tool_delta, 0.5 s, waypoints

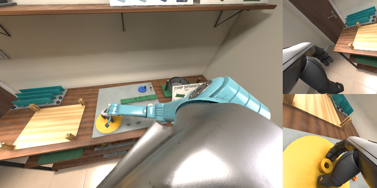R -252 667 345, 0 100 0, -85 0 52, 49, tips 15 14 124, 24 79 125, 6 79 125. L -558 240 -122, 0 100 0, 89 0 -45, 60, tips 15 -9 125, 23 -84 126, 7 -85 126. Base. Head -49 48. Camera 703, 0 74 67, 100 0 0

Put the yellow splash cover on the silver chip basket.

R500500504500500500492t500505500i500495500m500496500 L500500500500500500501t500500500i500500500m500500500 B500500500
